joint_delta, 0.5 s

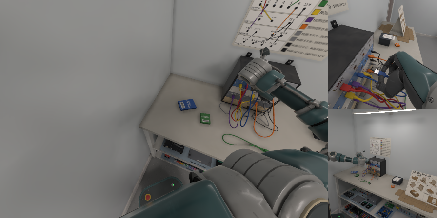R joints -50 72 51 115 34 -113 147, 308 -611 215, 30 -38 -87, -74 -67 4, 3, tips 18 33 107, 18 57 109, 7 46 63, -10 43 56, -22 42 50. Torso joints 722. Base. Camera 118 -33 633, 53 -21 -82, -37 -93 0

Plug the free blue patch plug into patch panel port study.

R539521475434504563447497t501509495i502490494m500500499r500500500l501500500 B500500500
